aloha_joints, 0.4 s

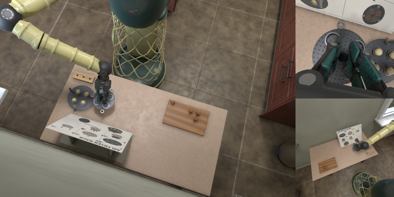R joints 103 34 53 124 51 66 111, 663 -96 129, 46 -6 -88, -15 -99 -1, 19. Torso joints 814. Camera 1051 211 1442, -32 -3 -95, -18 98 3
[1.796, 0.602, 0.926, 2.170, 0.897, 1.160, 1.945, 0.17, 0.814]

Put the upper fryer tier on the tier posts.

[1.852, 0.712, 0.850, 2.205, 0.839, 0.963, 1.640, 0.08, 0.815]
